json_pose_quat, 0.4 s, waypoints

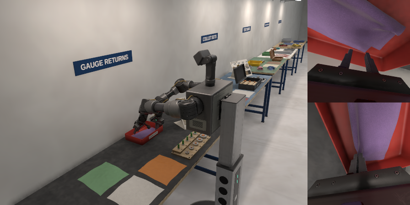R 621 -134 31, 17 1 -99, 98 3 17, 2. L 729 33 50, 52 -5 -85, -4 100 -8, 37. Base. Camera -546 1344 985, 59 -73 -34, -79 -61 -5
{"right": {"position": [0.621, -0.134, 0.031], "rotation": [0.057, 0.693, 0.716, 0.063], "gripper": 0.002}, "left": {"position": [0.729, 0.033, 0.050], "rotation": [0.272, -0.032, 0.961, -0.035], "gripper": 0.037}, "base": [0.000, 0.000, 0.000]}

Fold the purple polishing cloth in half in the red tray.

{"right": {"position": [0.621, -0.133, 0.032], "gripper": 0.003}, "left": {"position": [0.732, 0.030, 0.050], "rotation": [0.276, 0.063, 0.959, -0.023], "gripper": 0.040}, "base": [0.000, 0.000, -0.001]}
